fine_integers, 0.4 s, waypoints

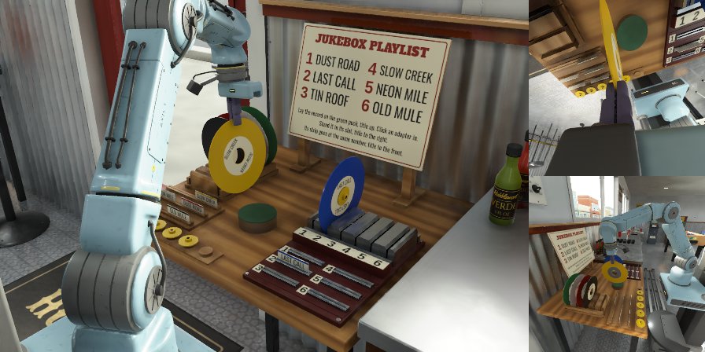R 559 243 235, -9 -14 -99, -6 -99 14, 1. Base. Camera -249 -561 647, 67 60 -44, 65 -76 -3
55911,24291,23519,29953,-1049,-1279,86,0,0,0

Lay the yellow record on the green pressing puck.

53254,23081,22471,26791,5837,1601,0,-1,-14,0
